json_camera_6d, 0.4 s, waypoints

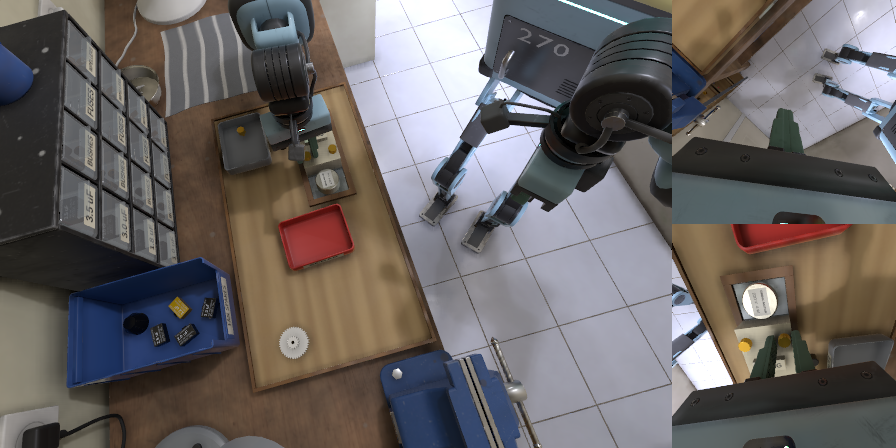R -59 -140 670, 9 35 93, -93 35 -5, 22. L 261 -42 468, 9 35 93, 58 -78 24, 0. Base. Camera 1532, -9 -34 -93
{"right": {"position": [-0.059, -0.140, 0.670], "rotation": [0.347, 0.866, -0.360, -0.934, 0.355, -0.048], "gripper": 0.022}, "left": {"position": [0.261, -0.042, 0.468], "rotation": [-0.811, -0.516, 0.276, 0.578, -0.781, 0.236], "gripper": 0.000}, "base": [0.000, 0.000, 0.000]}

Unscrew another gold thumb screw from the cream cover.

{"right": {"position": [-0.060, -0.140, 0.670], "rotation": [0.770, 0.571, -0.284, -0.632, 0.743, -0.221], "gripper": 0.015}, "left": {"position": [0.260, -0.042, 0.468], "rotation": [-0.811, -0.516, 0.276, 0.578, -0.781, 0.235], "gripper": 0.000}, "base": [0.000, 0.000, 0.000]}
